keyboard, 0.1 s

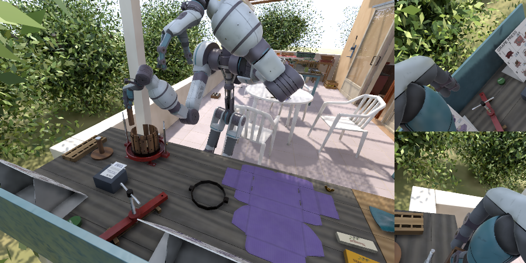R -414 428 1055, -20 98 -7, -67 -8 74, 3, tips 21 45 153, 30 68 155, 6 70 154. L -74 108 711, 0 100 0, 67 0 74, 119, tips 21 14 152, 30 -130 154, 6 -130 154. Base. Camera 743, 2 49 87, 100 -4 0

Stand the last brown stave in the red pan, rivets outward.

R> d12 f11 s5 e1 x3
